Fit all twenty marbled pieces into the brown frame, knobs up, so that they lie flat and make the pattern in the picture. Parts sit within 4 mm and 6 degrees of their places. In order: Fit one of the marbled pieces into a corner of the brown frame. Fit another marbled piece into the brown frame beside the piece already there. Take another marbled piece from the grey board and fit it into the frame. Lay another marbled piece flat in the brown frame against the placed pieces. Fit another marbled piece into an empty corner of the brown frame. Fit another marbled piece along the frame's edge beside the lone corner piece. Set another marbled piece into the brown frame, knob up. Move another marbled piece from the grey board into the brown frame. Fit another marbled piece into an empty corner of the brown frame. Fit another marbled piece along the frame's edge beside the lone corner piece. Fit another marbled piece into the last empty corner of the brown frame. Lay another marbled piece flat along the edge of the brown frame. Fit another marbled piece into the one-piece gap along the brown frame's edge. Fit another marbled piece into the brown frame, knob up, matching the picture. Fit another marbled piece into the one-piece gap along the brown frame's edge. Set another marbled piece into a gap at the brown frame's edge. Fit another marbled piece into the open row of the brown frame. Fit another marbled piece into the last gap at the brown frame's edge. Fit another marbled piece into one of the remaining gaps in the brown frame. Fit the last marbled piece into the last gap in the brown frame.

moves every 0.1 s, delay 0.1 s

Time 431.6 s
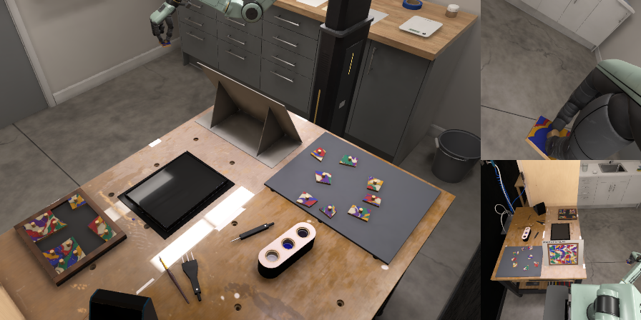C544 R406724689500600499412499452002t520539648i522567650m508553586r487549577e511694706

B526501527
B529501531
B532501532
B536501535
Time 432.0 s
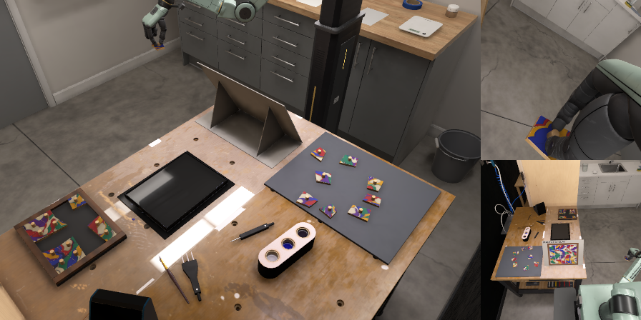C544 R398724680500600500417499444002t520539648i522567650m508553586r487549577e501694706

B539501538
B541501541
R499500500 B543502544
B546502547
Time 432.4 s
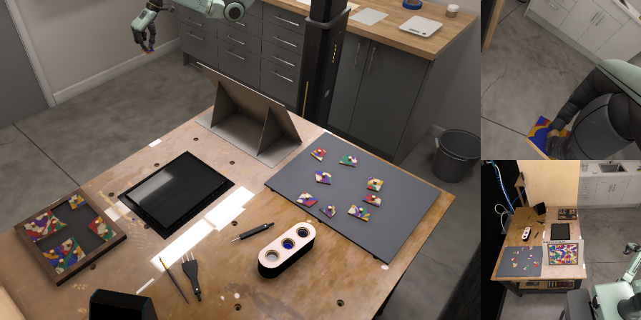C544 R388724668500600499424499435002t520539648i522567650m508553586r487549577e486694706

B548502548
B551502550
B553503553
B555503555
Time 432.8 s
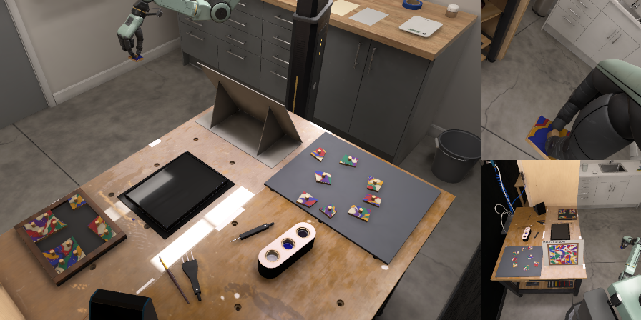C544 R377724651500600499435499424002t520539648i522567650m508553586r487549577e467694703

R500501499 B557503556
B558503558
R500500499500499500500 B560504560
B561504561
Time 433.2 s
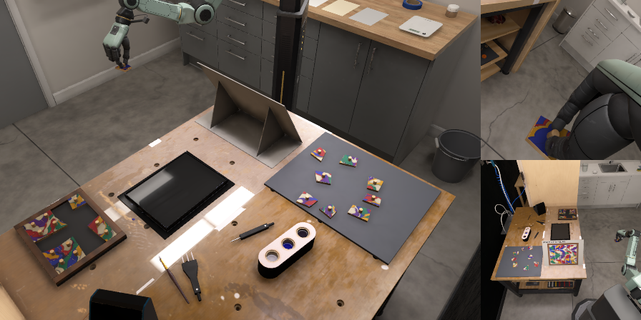C544 R368724628500600499450499413002t520539648i522567650m508553586r487549577e447694696

B563504561
B564504562
B565504563
B565504564
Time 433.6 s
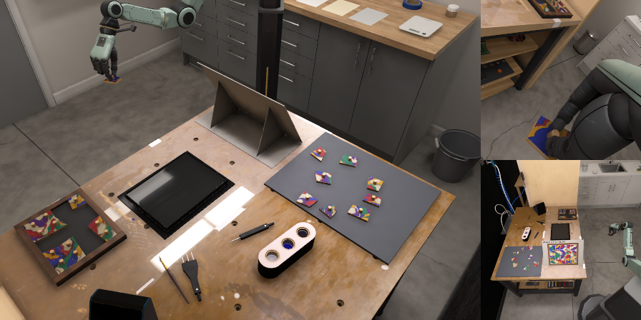C544 R362724602500600499469499405002t520539648i522567650m508553586r487549577e426694684

B566504565
B566504566
B566505566
B566505566
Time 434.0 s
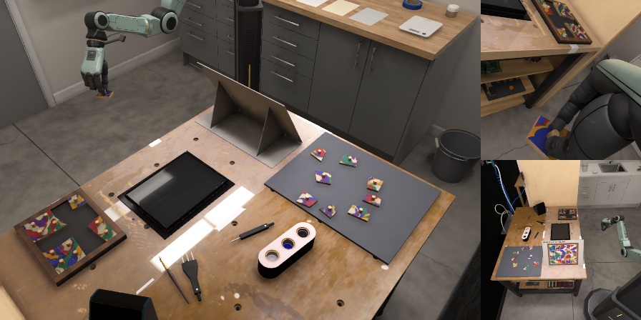C544 R362724574500600499489499401002t520539648i522567650m508553586r487549577e408694668

B566504564
B566504563
B565505565
R501500500 B564505565
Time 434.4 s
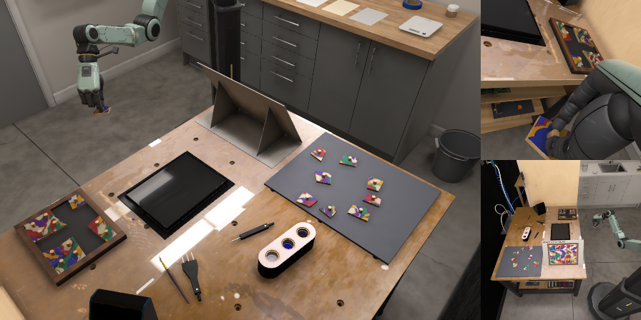C544 R368724547500600499510499401002t520539648i522567650m508553586r487549577e393694648

B564504561
B563504559
B561504561
B560504560
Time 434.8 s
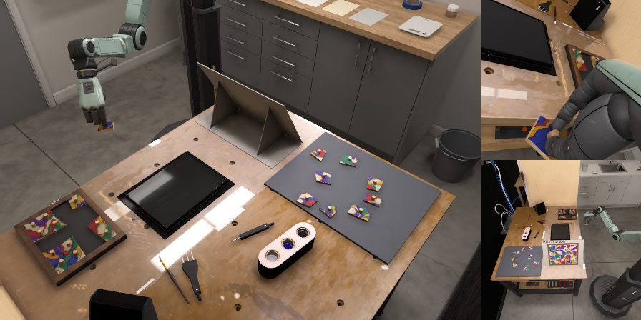C544 R379724523500600499530499405002t520539648i522567650m508553586r487549577e383694627

B558504557
B556504555
R500500500 B555504552
B553503550
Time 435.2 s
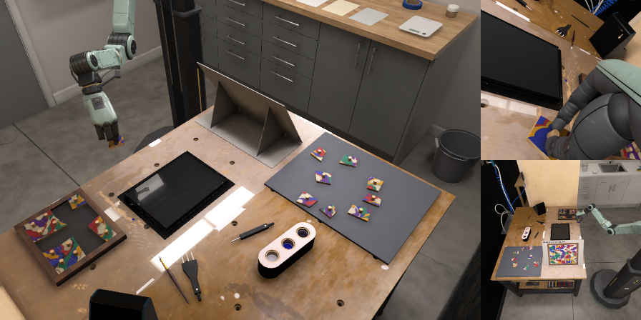C544 R394724503500600500547499412002t520539648i522567650m508553586r487549577e379694606

B550503547
B548503545
B546502542
B544502539
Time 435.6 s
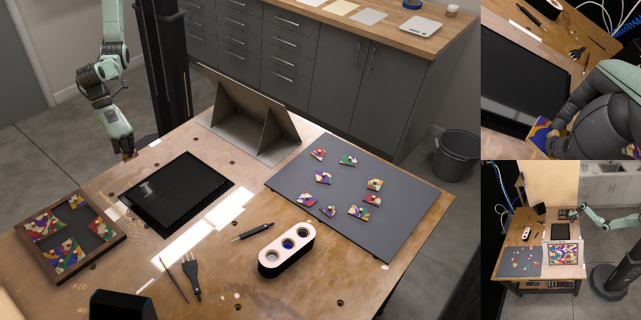C544 R409724488501600500561499421002t520539648i522567650m508553586r487549577e377694588

B541502537
B538502534
B535501531
R500499501 B532501528
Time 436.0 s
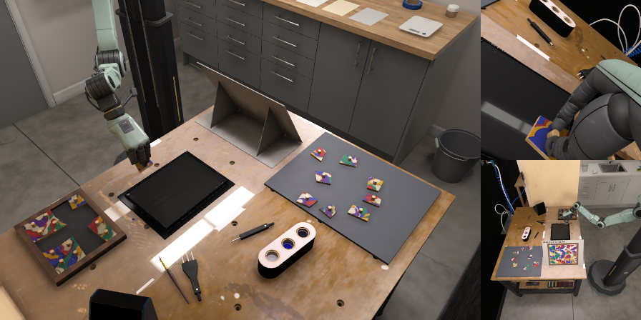C544 R423724477501600500570499429002t520539648i522567650m508553586r487549577e378694573

B529501526
B526501522
R500500500 B523500518
R499500500500501500500 B520500515
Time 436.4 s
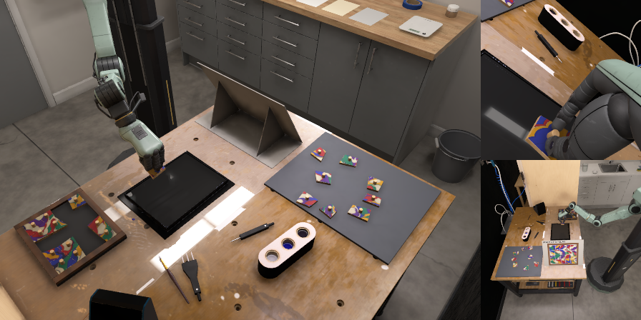C544 R433724471501600500576499435002t520539648i522567650m508553586r487549577e380694563

B517500515
R500499501500500500500 B513500513
B510500510
B507500507
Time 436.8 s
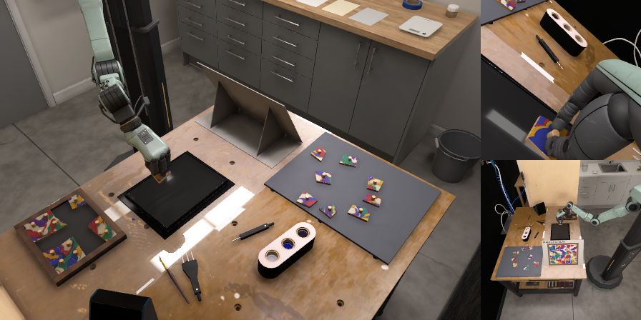C544 R437724467500600500578500438002t520539648i522567650m508553586r487549577e380694558

B503500505
hold
hold
hold
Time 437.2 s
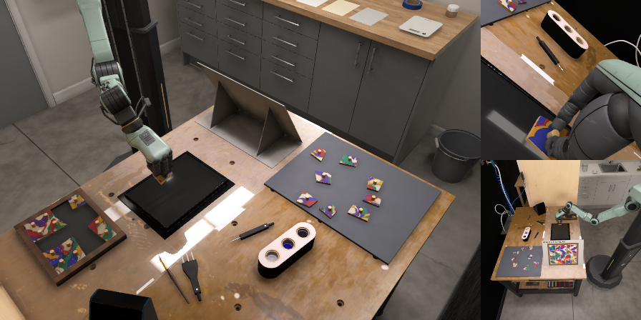C544 R438724467500600500579500439002t520539648i522567650m508553586r487549577e380694558

hold
hold
hold
hold
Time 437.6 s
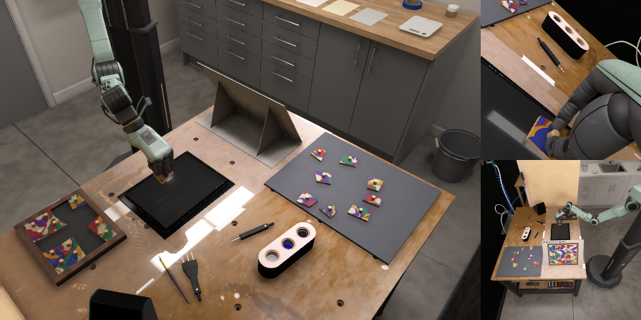C544 R438724467500600500579500439002t520539648i522567650m508553586r487549577e381694558

R488501495
R474503488500501500500
R458505482
R446506479500501500500
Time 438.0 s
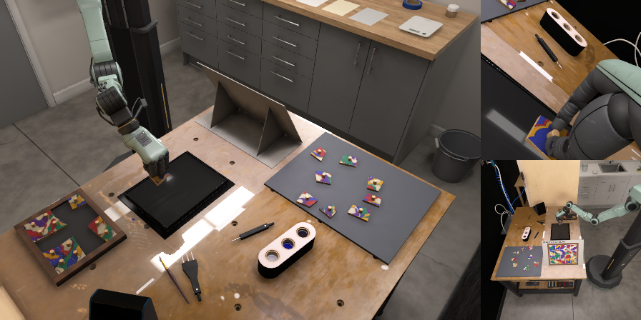C544 R431725464500600500579500438002t520539648i522567650m508553586r487549577e376694556

R442507479500502500500
R442508481500502500500
R441510484
R441511486500501501500
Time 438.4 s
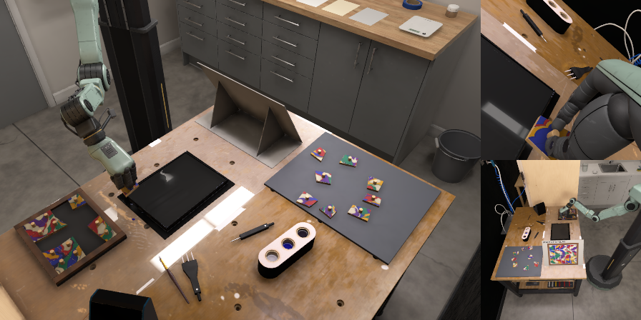C544 R405729455501600500577499437002t520539648i522567650m508553586r487549577e364693552

R441513488500502501500
R442516491
R450520495500502500500
R461524497
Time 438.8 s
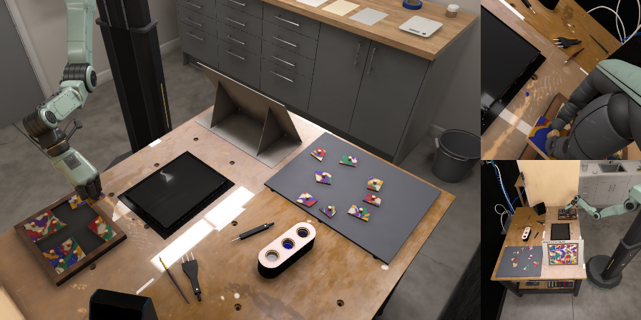C544 R378735450500600500576500435002t520539648i522567650m508553586r487549577e352692551

R478525498
R493522499
R500513500
R501504501499500501500
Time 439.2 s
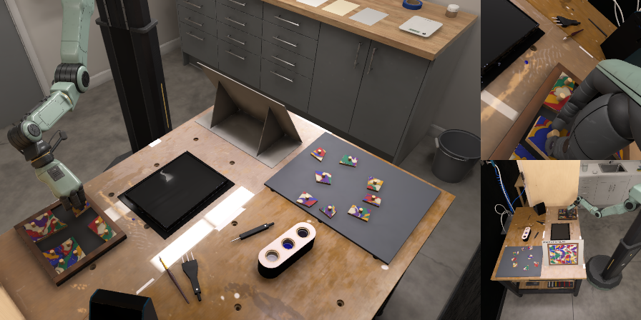C544 R370745450501600500575500434002t520539648i522567650m508553586r487549577e350692551

hold
R500500500
hold
hold
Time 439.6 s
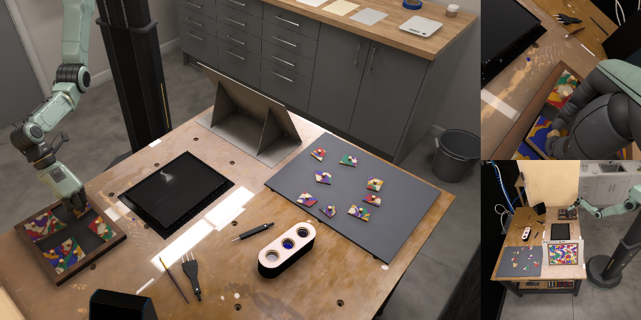C544 R370746450500600500575500434002t520539648i522567650m508553586r487549577e350693552

hold
R500500500
R500504500
R500508500
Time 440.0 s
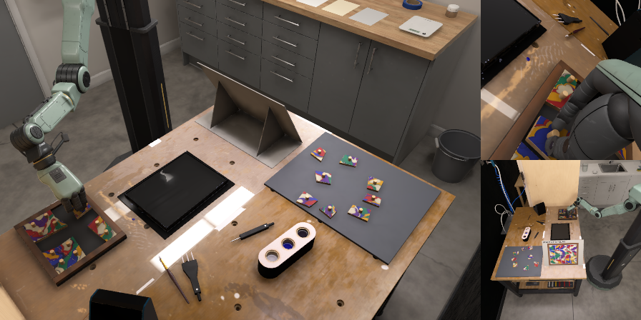C544 R370746449500600499575500434002t520539648i522567650m508553586r487549577e350693551

R500508501
R500505503
R500503503
hold
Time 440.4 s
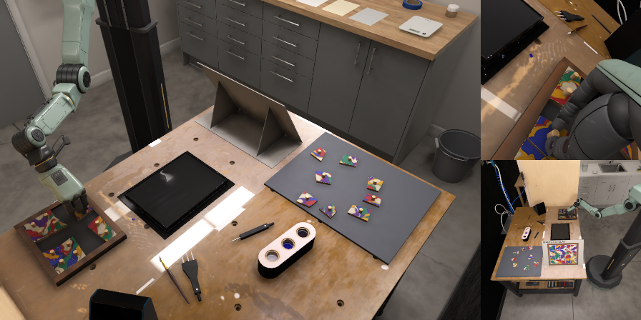C544 R370749450500600500575500434002t520539648i522567650m508553586r487549577e350693552

hold
R500501500t500501500i500499500
Rt500499500i500499500
Ri500501500
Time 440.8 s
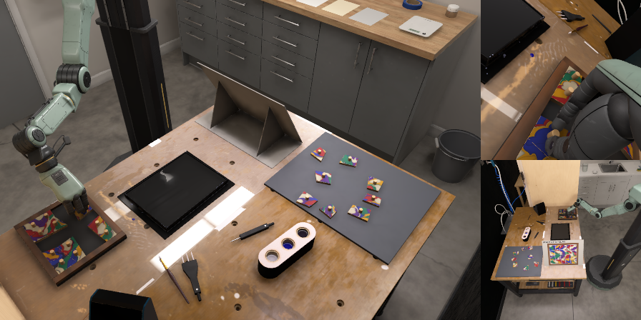C544 R370750450500600500575500434002t520539648i522567650m508553586r487549577e350693552

R500500501t500499500
Rt500499500i500502500
Rt500498500
Rt500495500i499505500
R500499500t500492500i498511500m500500502r500500502
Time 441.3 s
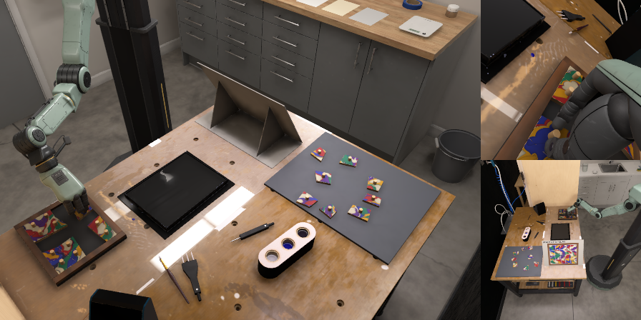C544 R370750450500600500575500434006t519536648i522570650m508553586r487549577e350694553

R500491500i498511500
R501481499i499508500m500500502r500500502
R506474500t501500500m500500501
R514472501500499500500t500501500m500500501r500500501
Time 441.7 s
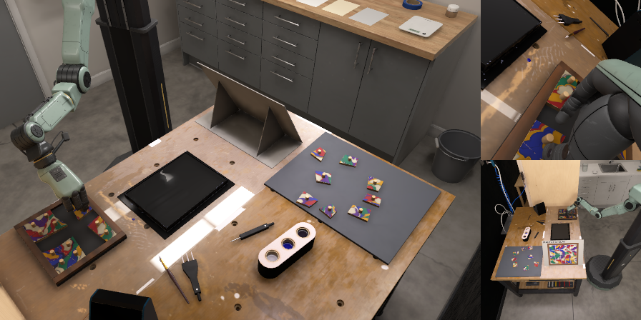C544 R371742450500600499575500434018t519530648i520581650m508553589r487549579e351693552

R531474502500497500500
R547479504501496500500
R555484506501495500500
R556487508500495500500
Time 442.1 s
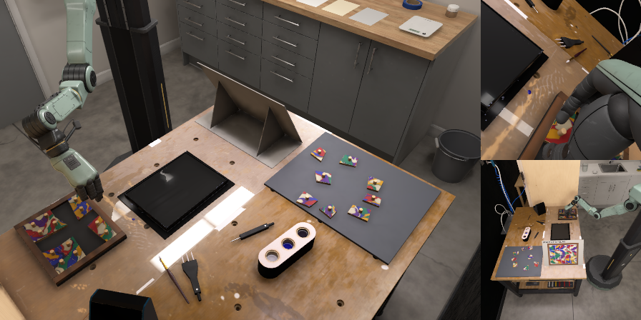C544 R390733452500600500579500439017t519530648i520581650m508553589r487549579e359692551

R556489511500496500500
R555490514500496499500
R555491516500495499500
R555493517500495500500
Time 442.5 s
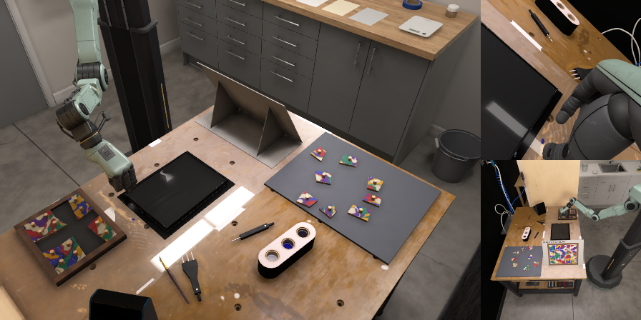C544 R415728458500600500583500444017t519531648i520581650m508553589r487549579e370692552

R554494519500496500500
R553494521500496499500
R552494524500495499500
R550494524500495500500
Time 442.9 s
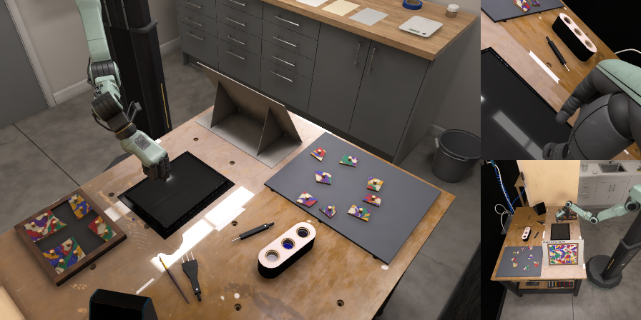C544 R439725467500600499587500450017t519531648i520581650m508553589r487549579e381692555

R540496520501496500500
R528497515
R514499508500499499500
hold
